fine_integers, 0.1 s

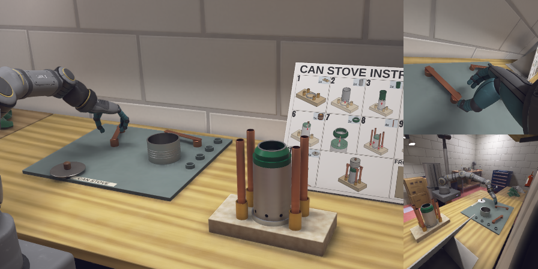R 694 186 71, 31 18 -93, 61 -79 5, 40, tips 13 13 104, 18 66 105, 4 66 105. Base. Camera -420 -670 573, 83 43 -36, 44 -90 -5
69403,18611,7114,-28584,-9832,-5543,4011,1276,1297,10419,1774,6557,10514,353,6581,10526,0,0,0

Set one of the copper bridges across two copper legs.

69425,18614,7024,-28622,-9800,-5550,4033,1286,1277,10419,1770,6591,10511,356,6566,10520,-3,5,0
